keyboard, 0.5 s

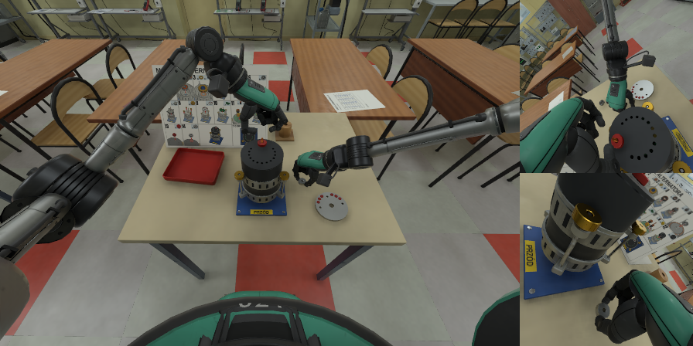R 141 497 367, 0 100 1, -70 -1 71, 9, tips 16 31 124, 16 64 125, 6 45 63, -10 43 56, -22 42 51. L 7 311 379, 0 100 -1, -99 -1 -16, 17, tips 17 -24 106, 17 -69 107, 6 -43 74, -10 -40 65, -21 -39 59. Base. Head 0 48. Camera 1366, 0 78 63, 100 0 0

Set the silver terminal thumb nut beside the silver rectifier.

R> f24 s1 x9 thumb 0 -10 4 index -2 9 3 ring 0 0 1 L> d1 z3
